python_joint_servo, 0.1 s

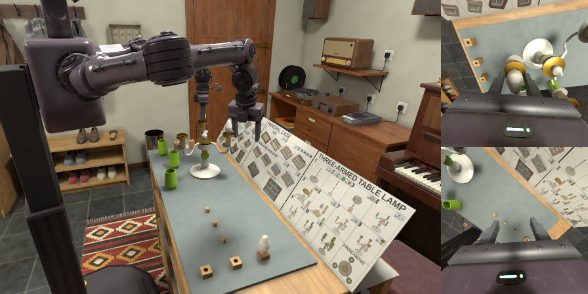R joints 120 64 -117 94 -76 13 88, 531 -361 369, 18 11 -98, 53 -85 0, 68. L joints 97 7 -119 39 -77 26 98, 647 152 280, -1 0 -100, -43 -90 1, 43. Torso joints 879. Base. Camera -22 -1033 714, 50 76 -41, 84 -55 1
right.servo_j([2.092, 1.122, -2.049, 1.645, -1.331, 0.227, 1.532])
right.gripper.move(0.068)
left.servo_j([1.688, 0.115, -2.077, 0.680, -1.345, 0.461, 1.713])
left.gripper.move(0.043)
torso.move(0.879)
base.move(0.000, 0.000, 0.000)

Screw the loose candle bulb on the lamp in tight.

left.servo_j([1.688, 0.109, -2.081, 0.673, -1.348, 0.467, 1.705])
left.gripper.move(0.003)
